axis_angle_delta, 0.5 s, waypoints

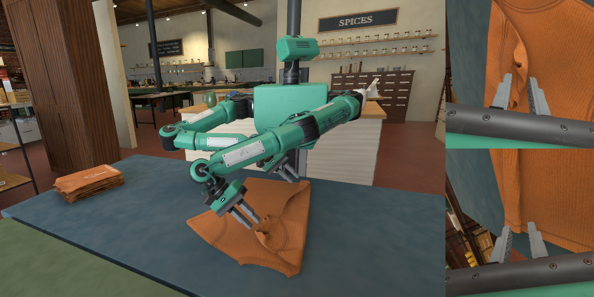R 335 45 39, 0 74 -67, 0 -67 -74, 24. L 678 -40 43, -1 73 -68, 0 -68 -73, 24. Base. Camera 1255 111 459, -88 -35 -30, -36 93 -5

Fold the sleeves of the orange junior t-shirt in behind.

right position: 0.0 -1.7 0.2; rotation: -0.93 0.27 0.23 0.7
left position: 0.0 0.0 -0.2; rotation: -0.87 -0.29 0.41 0.1
base: 0.0 0.0 0.1
